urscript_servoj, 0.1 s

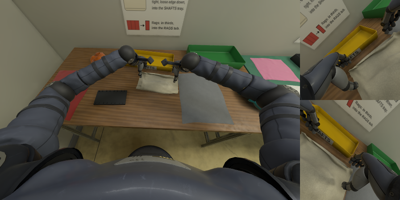R joints 70 38 -76 106 39 -78 69, 589 -125 897, 5 3 -100, 100 -3 5, 65, tips 15 7 124, 21 87 125, 4 87 125, -13 88 122, -28 89 109. L joints 63 30 -64 96 40 -73 46, 618 77 897, 4 -4 -100, -97 24 -5, 66, tips 15 -7 124, 21 -87 125, 4 -87 125, -13 -88 122, -28 -90 109. Torso joints 655. Base. Head 3 58. Camera 119 4 1352, 53 3 -85, 5 -100 0
servoj([1.2134, 0.6688, -1.3299, 1.8460, 0.6723, -1.3605, 1.2094]) # right
rq_move(82) # right
set_thumb([0.015, 0.007, 0.124]) # right
set_index([0.021, 0.087, 0.125]) # right
set_middle([0.004, 0.087, 0.125]) # right
set_ring([-0.013, 0.088, 0.122]) # right
set_little([-0.028, 0.089, 0.109]) # right
servoj([1.0926, 0.5196, -1.1253, 1.6719, 0.7051, -1.2666, 0.8032]) # left
rq_move(81) # left
set_thumb([0.015, -0.007, 0.124]) # left
set_index([0.021, -0.087, 0.125]) # left
set_middle([0.004, -0.087, 0.125]) # left
set_ring([-0.013, -0.088, 0.122]) # left
set_little([-0.028, -0.090, 0.109]) # left
set_torso([0.655])
set_base([0.000, 0.000, 0.0000])
set_head([0.0521, 1.0132])

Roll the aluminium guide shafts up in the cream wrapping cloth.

servoj([1.1876, 0.6868, -1.3165, 1.9164, 0.6669, -1.3523, 1.2438]) # right
rq_move(66) # right
set_thumb([0.015, 0.003, 0.124]) # right
set_index([0.021, 0.091, 0.125]) # right
set_middle([0.004, 0.090, 0.125]) # right
set_ring([-0.013, 0.091, 0.122]) # right
set_little([-0.028, 0.092, 0.108]) # right
servoj([1.0597, 0.5544, -1.1062, 1.7547, 0.7216, -1.2592, 0.8243]) # left
rq_move(65) # left
set_thumb([0.015, -0.003, 0.124]) # left
set_index([0.021, -0.090, 0.125]) # left
set_middle([0.004, -0.090, 0.125]) # left
set_ring([-0.013, -0.090, 0.122]) # left
set_little([-0.028, -0.093, 0.108]) # left
set_base([0.000, 0.000, 0.0001])
